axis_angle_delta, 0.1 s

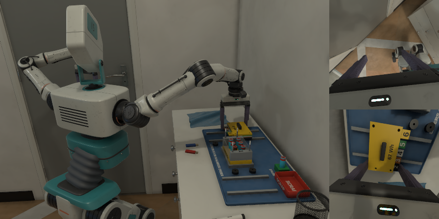R 468 -521 33, 0 0 -100, -53 85 0, 105. L 334 338 158, 0 0 -100, 0 -100 0, 128. Base. Camera -716 -867 610, 79 50 -37, 52 -85 -6

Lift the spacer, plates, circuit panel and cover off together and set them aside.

right position: 0.0 0.0 -0.3; gripper: 12.2
left position: 0.0 0.0 0.0
base: 0.0 0.0 0.0
